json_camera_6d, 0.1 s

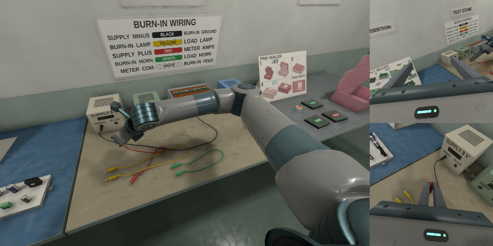R -277 70 617, -63 35 70, 44 -58 69, 12. L -626 110 202, 4 -59 81, 99 12 4, 128. Base. Head -22 40. Camera 543, 0 -76 -65
{"right": {"position": [-0.277, 0.070, 0.617], "rotation": [-0.642, -0.739, -0.206, 0.444, -0.577, 0.686], "gripper": 0.012}, "left": {"position": [-0.626, 0.110, 0.202], "rotation": [0.118, -0.799, -0.590, 0.992, 0.117, 0.040], "gripper": 0.128}, "base": [0.000, 0.000, 0.000], "head": [-0.381, 0.701]}

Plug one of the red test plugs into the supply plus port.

{"right": {"position": [-0.292, 0.056, 0.632], "rotation": [-0.558, -0.823, -0.104, 0.627, -0.501, 0.596], "gripper": 0.000}, "left": {"position": [-0.626, 0.110, 0.202], "rotation": [0.120, -0.798, -0.590, 0.992, 0.119, 0.041], "gripper": 0.128}, "base": [0.000, 0.000, 0.000], "head": [-0.380, 0.701]}
